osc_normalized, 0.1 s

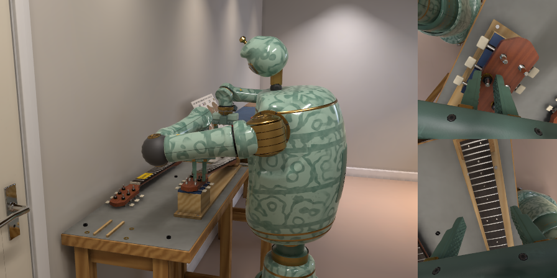R 339 -470 162, 0 0 -100, -100 1 0, 70. L 328 -14 125, 0 1 -100, 96 28 0, 20. Base. Camera -90 1447 606, 25 -94 -22, -97 -26 1

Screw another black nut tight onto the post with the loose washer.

[0.000, 0.000, 0.000, 0.000, 0.000, 0.000, -0.26, 0.001, -0.002, 0.002, 0.002, -0.007, 0.320, 0.63, 0.000, 0.000, 0.000]
